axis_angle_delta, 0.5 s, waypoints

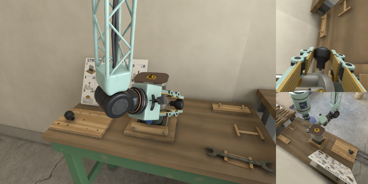R 692 -64 907, 3 -90 -43, -29 41 -87, 47. Base. Camera 308 415 1276, 73 -52 -45, -60 -80 -6

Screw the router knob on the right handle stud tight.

position: 0.1 0.1 0.0; rotation: 0.64 -0.77 0.03 0.5; gripper: 6.0
base: 0.0 0.0 0.0
